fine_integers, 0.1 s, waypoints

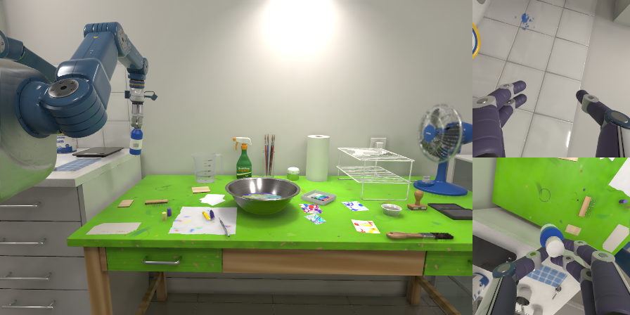R 685 -120 321, 6 13 -99, -87 -47 -11, 9, tips 0 -11 143, 12 23 147, -12 6 144. L 872 284 489, 88 46 -6, -4 21 98, 78, tips 0 48 146, 12 -47 146, -12 -47 146. Camera -501 -579 419, 98 3 -20, 3 -100 0
68508,-11979,32104,-25813,15304,219,888,0,-1144,14278,1151,2341,14704,-1151,568,14378,87167,28359,48858,7847,16579,13733,7794,0,4820,14574,1152,-4684,14642,-1151,-4684,14642

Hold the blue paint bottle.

68722,-10851,32222,-25186,16170,219,2,0,1177,12968,1151,-1751,12344,-1152,832,14497,88657,27917,49834,9411,15147,14528,7790,0,4803,14495,1151,-4725,14628,-1151,-4725,14628
